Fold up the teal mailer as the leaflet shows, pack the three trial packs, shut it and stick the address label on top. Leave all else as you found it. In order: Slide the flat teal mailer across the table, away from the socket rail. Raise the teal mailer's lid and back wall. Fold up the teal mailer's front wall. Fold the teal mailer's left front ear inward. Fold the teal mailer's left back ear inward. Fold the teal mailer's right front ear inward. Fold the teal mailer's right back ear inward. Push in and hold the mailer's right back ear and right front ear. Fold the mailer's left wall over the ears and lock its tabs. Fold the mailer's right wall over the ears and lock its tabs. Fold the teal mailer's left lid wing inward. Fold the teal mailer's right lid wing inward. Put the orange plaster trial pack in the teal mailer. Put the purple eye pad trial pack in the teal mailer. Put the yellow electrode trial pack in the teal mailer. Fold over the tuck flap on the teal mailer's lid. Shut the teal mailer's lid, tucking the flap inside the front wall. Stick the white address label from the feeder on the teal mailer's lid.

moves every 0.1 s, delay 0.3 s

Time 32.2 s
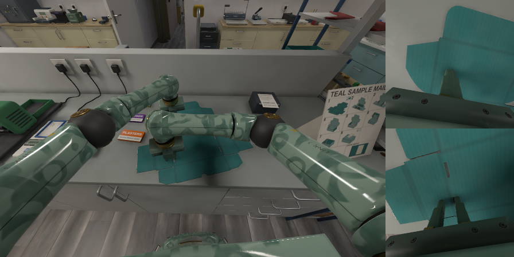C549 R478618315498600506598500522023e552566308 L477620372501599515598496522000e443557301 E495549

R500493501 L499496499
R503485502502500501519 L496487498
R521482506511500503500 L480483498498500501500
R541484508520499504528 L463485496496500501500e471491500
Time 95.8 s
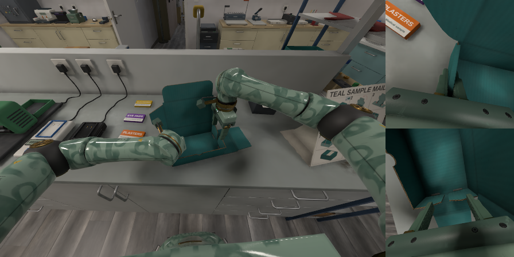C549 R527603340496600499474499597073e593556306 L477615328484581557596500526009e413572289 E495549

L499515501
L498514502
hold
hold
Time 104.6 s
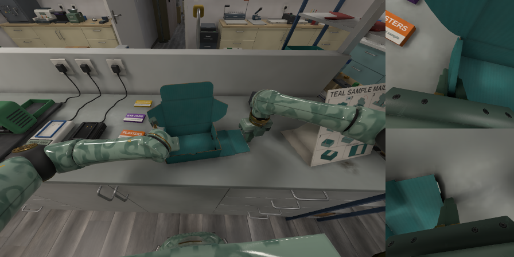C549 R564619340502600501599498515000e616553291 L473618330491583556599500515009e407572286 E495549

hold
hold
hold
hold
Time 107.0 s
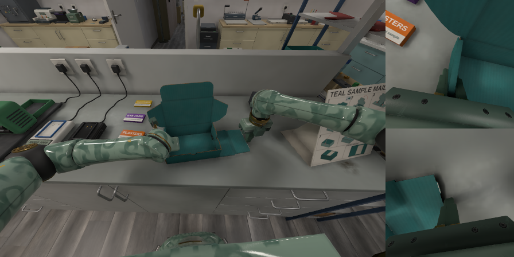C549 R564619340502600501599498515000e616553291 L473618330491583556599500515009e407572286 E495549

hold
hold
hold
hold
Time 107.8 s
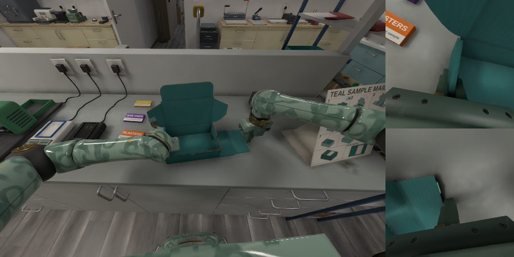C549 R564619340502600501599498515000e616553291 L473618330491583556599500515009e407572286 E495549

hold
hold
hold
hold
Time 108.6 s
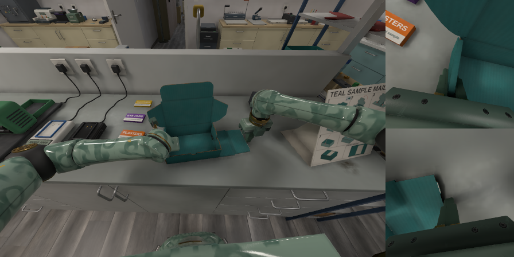C549 R564619340502600501599498515000e616553291 L473618330491583556599500515009e407572286 E495549

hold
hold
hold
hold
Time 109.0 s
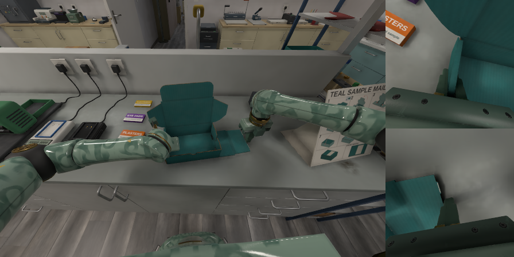C549 R564619340502600501599498515000e616553291 L473618330491583556599500515009e407572286 E495549

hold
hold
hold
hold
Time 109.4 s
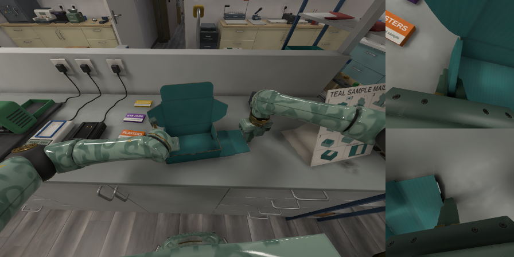C549 R564619340502600501599498515000e616553291 L473618330491583556599500515009e407572286 E495549

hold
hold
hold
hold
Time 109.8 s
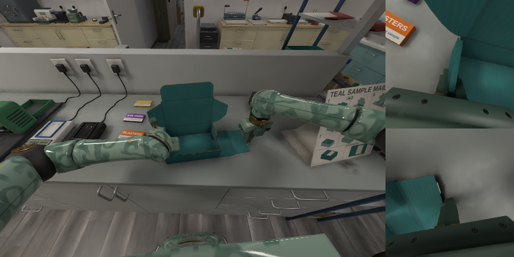C549 R564619340502600501599498515000e616553291 L473618330491583556599500515009e407572286 E495549

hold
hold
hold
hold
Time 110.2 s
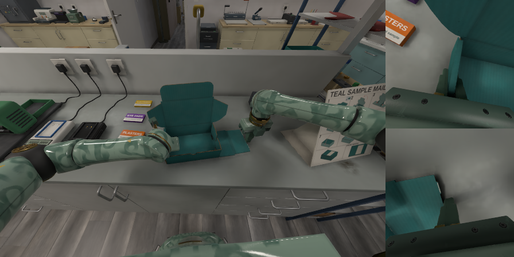C549 R564619340502600501599498515000e616553291 L473618330491583556599500515009e407572286 E495549

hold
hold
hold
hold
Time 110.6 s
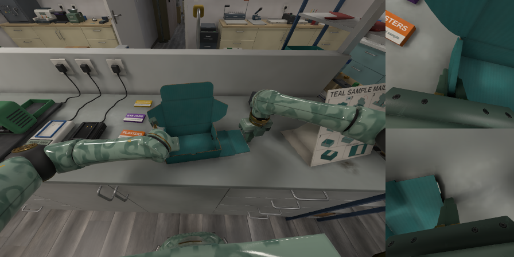C549 R564619340502600501599498515000e616553291 L473618330491583556599500515009e407572286 E495549

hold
L500507501499500500500
L500508501496500499500
hold
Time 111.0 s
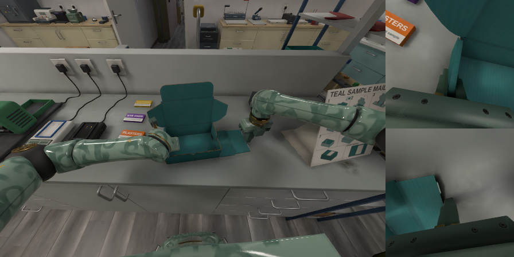C549 R564619340502600501599498515000e616553291 L473618330491583556599500515009e407572286 E495549

hold
hold
hold
hold
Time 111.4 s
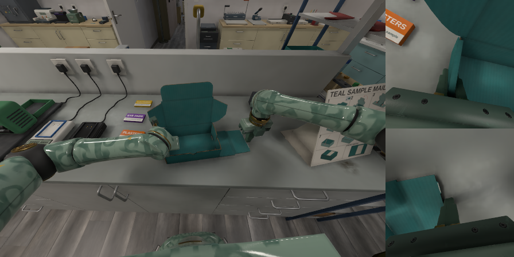C549 R564619340502600501599498515000e616553291 L473618330492584553599500515009e407571286 E495549

hold
hold
hold
hold
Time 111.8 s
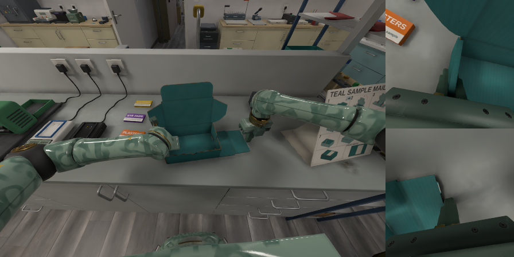C549 R564619340502600501599498515000e616553291 L473618330492584553599500515009e407571286 E495549

hold
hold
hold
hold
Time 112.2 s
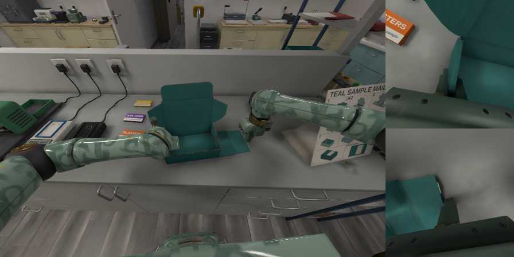C549 R564619340502600501599498515000e616553291 L473618330492584553599500515009e407571286 E495549

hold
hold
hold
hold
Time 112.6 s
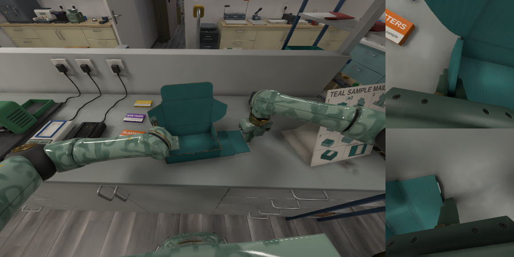C549 R564619340502600501599498515000e616553291 L473618330492585553599500515009e407571286 E495549

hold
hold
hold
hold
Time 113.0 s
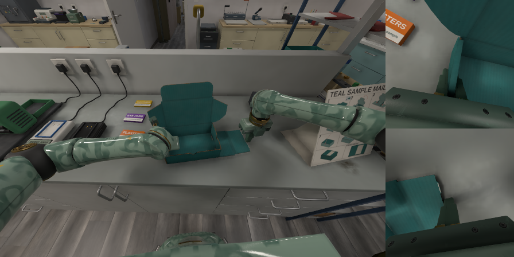C549 R564619340502600501599498515000e616553291 L473618330492585553599500515009e407571286 E495549

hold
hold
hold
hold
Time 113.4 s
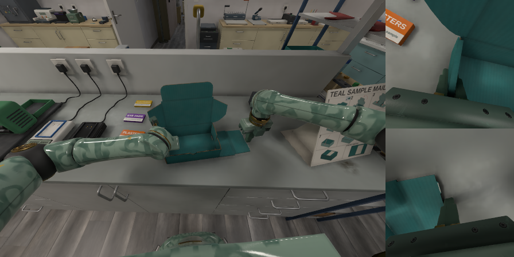C549 R564619340502600501599498515000e616553291 L473618330492585553599500515009e407571286 E495549

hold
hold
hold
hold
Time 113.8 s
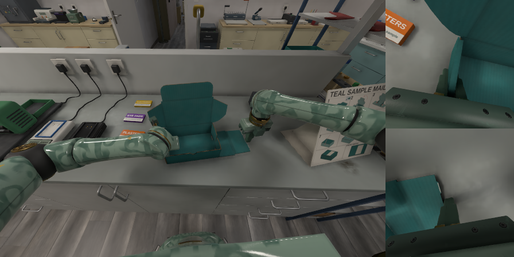C549 R564619340502600501599498515000e616553291 L473618330492585553599500515009e407571286 E495549

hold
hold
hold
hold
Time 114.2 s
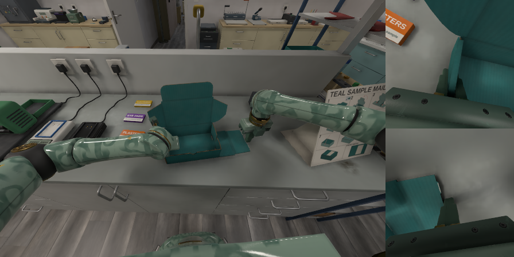C549 R564619340502600501599498515000e616553291 L473618330492585553599500515009e407571286 E495549

L500506501
hold
hold
hold
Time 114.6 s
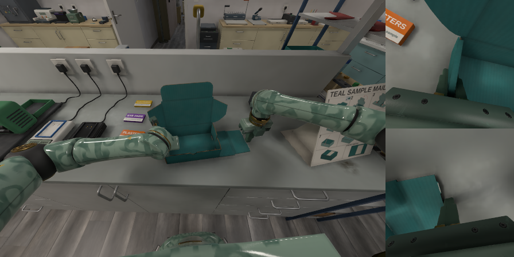C549 R564619340502600501599498515000e616553291 L473618330492585553599500515009e407571286 E495549

hold
hold
hold
hold
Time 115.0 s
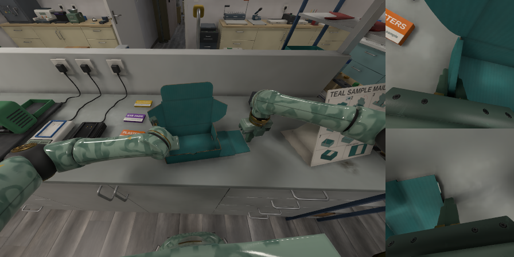C549 R564619340502600501599498515000e616553291 L473618330492585553599500515009e407571286 E495549

hold
hold
hold
R498503503
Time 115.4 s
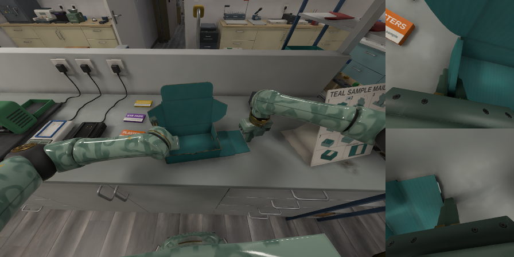C549 R564619340502600501599498515000e616553291 L473618330492585553599500515009e407571286 E495549

R495501506500499500500
R492501506500498500500
R491501502
hold
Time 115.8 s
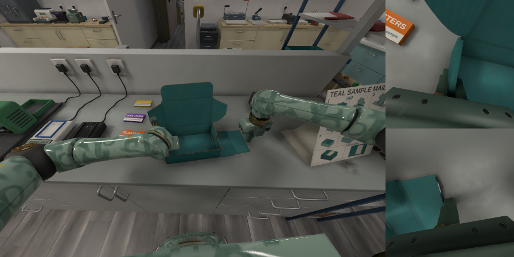C549 R564619340503600501599497515000e616553292 L473619330492585553599500515009e407571286 E495549

R494501500
hold
hold
R495501500
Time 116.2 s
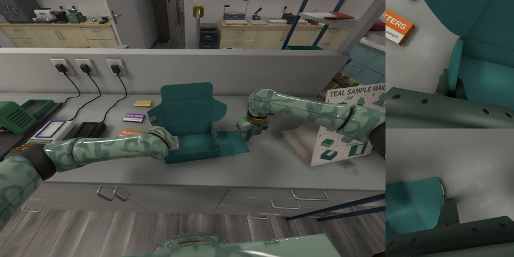C549 R562619341504600501599496516000e614553293 L473618330492585552599500515009e406571286 E495549

R496500500
R495497500
R495493500
R493488500
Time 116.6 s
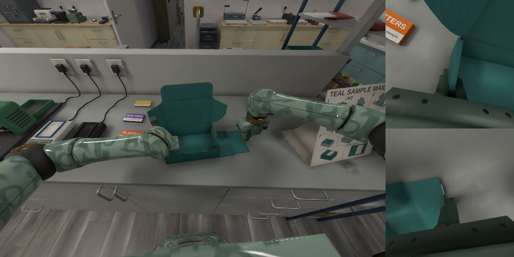C549 R562619341504600501599496516000e613553293 L473618330492585552599500515009e406571286 E495549

R491484499
R488481498502500502500
R486479498504500503500
R482480498506499504500
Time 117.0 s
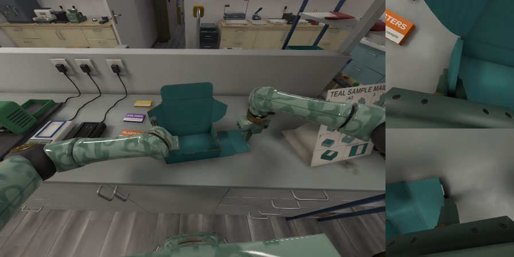C549 R562617341504600501599496516000e614552293 L473618330492585552599500515009e406571286 E495549

R479484497507499504500
R478491497508499504500
R478499497507499504500
R482507498504500507500
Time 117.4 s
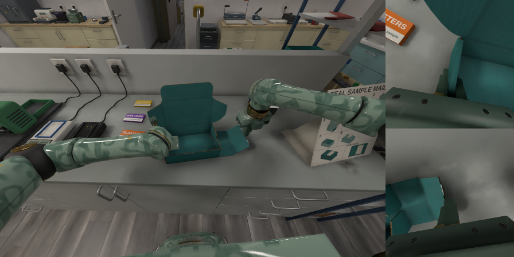C549 R557608341502600507599497516000e615548293 L473619330492585552599500515009e407571286 E495549

R486510500500500512516
R491506500497499519500
R494501500495499527521
R494503500492499532500
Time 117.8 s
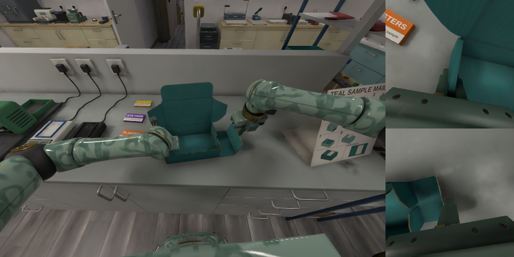C549 R549607339493598516599505516000e616551292 L473618330492585552599500515009e407571286 E495549

R492508500491499533518
R484510499492499534500
R477508498495500531506
R479505498497500520500
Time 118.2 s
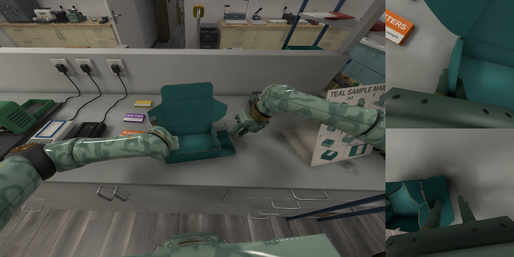C549 R546609339455589506589544515050e622556283 L473618330492585552599500515009e407571286 E495549

R486503498499501509492
R491497499501501504500
R492491499501501502500
R491487499502502500500
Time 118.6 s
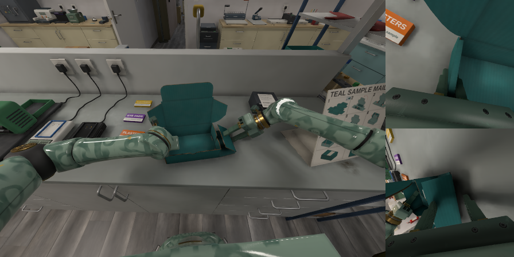C549 R539611339427568500568573511059e622563280 L473618330492585552599500515009e407571286 E495549

R489486499503503497497
R485487499504503493500
R483488499505502490500
R481489499505503490500
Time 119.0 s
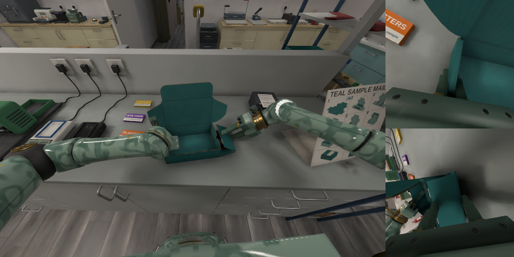C549 R536608338425566503566575511052e622563280 L473618330492585552599500515009e407571286 E495549

R481491499505503491500
R480494498505503491500
R480498498505502490503
R484504500506502484500
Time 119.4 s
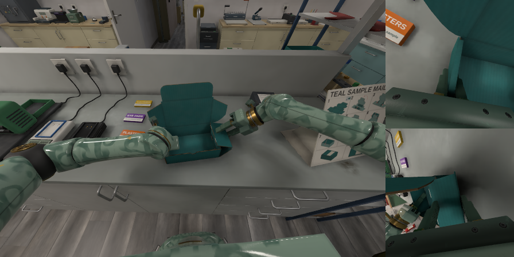C549 R528602337435575513576564512049e620558285 L473619330492585552599500515009e407571286 E495549

R490508502508502478500
R495509502510503478500
R499509502511503481496
R501510502513503483500
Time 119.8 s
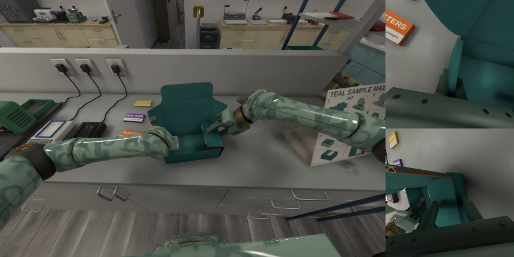C549 R522602336448583520585551514052e615557291 L473619330492585552599500515009e407571286 E495549

R502511503514502483495
R502511503514501484500
R503513503514501486493
R504514502511501492500
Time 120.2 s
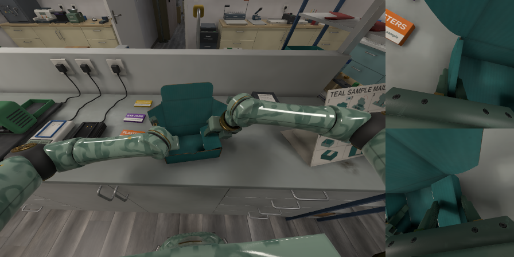C549 R520606337474589536596522516048e605556299 L473619330492585552599500515009e407571286 E495549

R505514502508500498492
R506510501
R506506501501500500471 L501506500
R507502501
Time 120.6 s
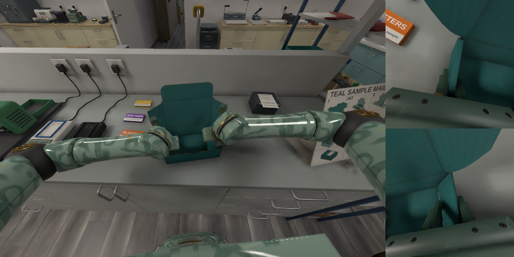C549 R522611338491584554599501516037e599558302 L473619330492585552599500515009e407571286 E495549

R502501500
R501500500
R500499500
hold
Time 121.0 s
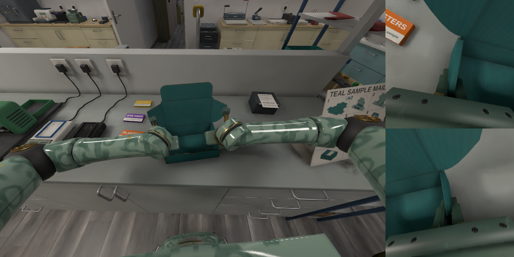C549 R524613338490581557599501516009e601560300 L473619330492585552599500515009e406571286 E495549

hold
hold
hold
hold
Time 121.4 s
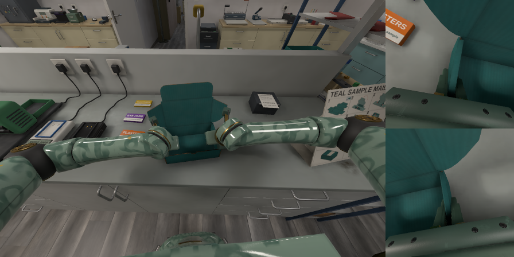C549 R524612338491581557599500516008e602560300 L473619330492585552599500515009e407571286 E495549

R500499500
hold
R500499499
hold
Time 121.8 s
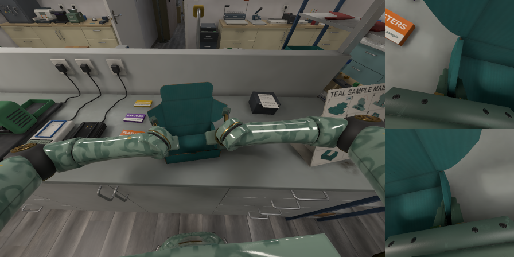C549 R524612338491581557599500516008e601560300 L473619330492585552599500515009e407571286 E495549

hold
R500505500499499500507
R500510500
R500512499
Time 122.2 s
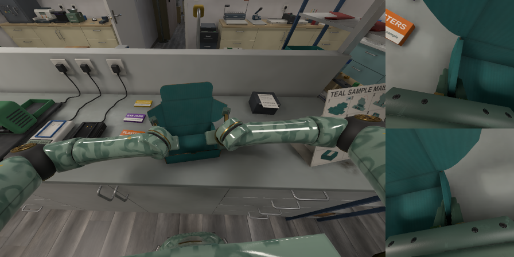C549 R524612338492581557599499515008e601560300 L473619330492585552599500515009e407571286 E495549

R500515499
R500516499498499500507
R500516499
R500515500
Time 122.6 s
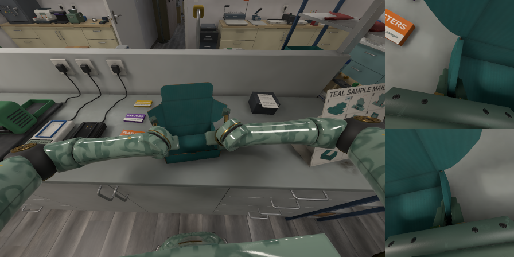C549 R524614339491581558599500515009e601562300 L473619330492585552599500515009e407571286 E495549

R500515500
R500514500
hold
hold
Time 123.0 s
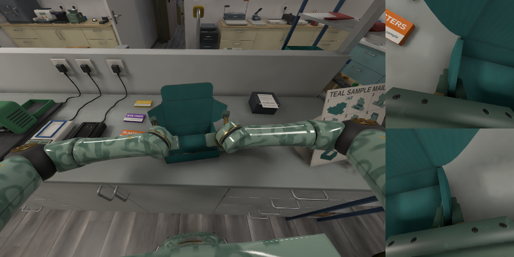C549 R524616339491582557599500515009e601562300 L473619330492585552599500515009e407571286 E495549

hold
R500511501501499500500
hold
hold
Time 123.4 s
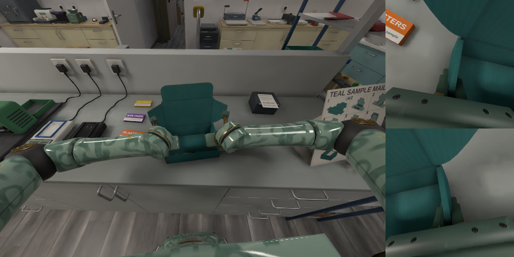C549 R524616338491582556599500515010e601562300 L473619330492585552599500515009e407571286 E495549

hold
hold
hold
hold
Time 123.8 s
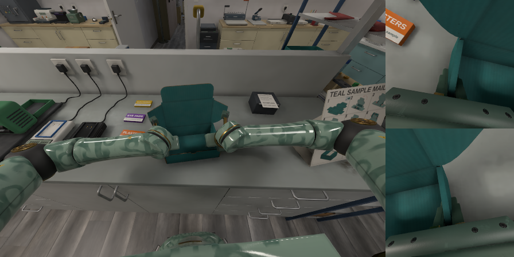C549 R524617338491583556599500515009e601562300 L473619330492585552599500515009e407571286 E495549

hold
hold
hold
hold
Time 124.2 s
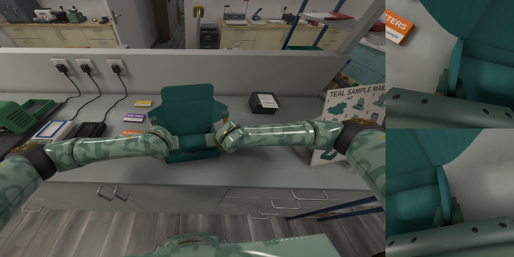C549 R524617338491583556599500515009e601562300 L473619330492585552599500515009e407571286 E495549

hold
hold
R500511501
hold
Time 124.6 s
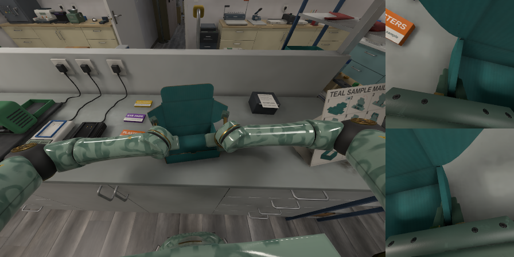C549 R524617338491583556599500515009e601562300 L473619330492585552599500515009e407571286 E495549

hold
hold
hold
hold
